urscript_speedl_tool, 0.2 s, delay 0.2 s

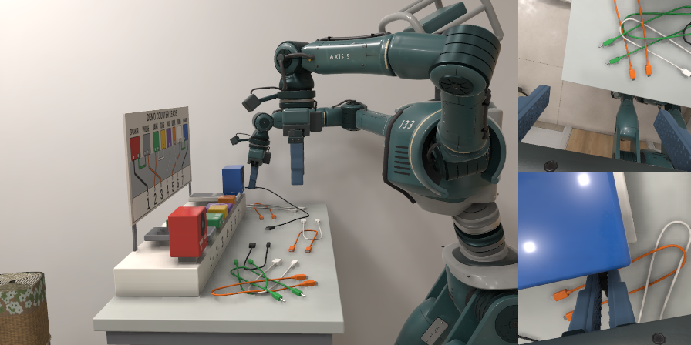R -31 294 1778, -19 98 2, 10 0 100, 9. L 68 148 1004, 0 100 0, 9 0 100, 110. Base. Camera 392, 0 14 99, 100 3 0

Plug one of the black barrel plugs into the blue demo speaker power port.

speedl(in_tool([0.022, 0.000, 0.005, 0.00, 0.00, 0.00]), a=5) # right
rq_move(255) # right
speedl(in_tool([0.000, 0.000, 0.000, 0.00, 0.00, 0.00]), a=5) # left
rq_move(0) # left
set_base([0.000, 0.000, 0.00])
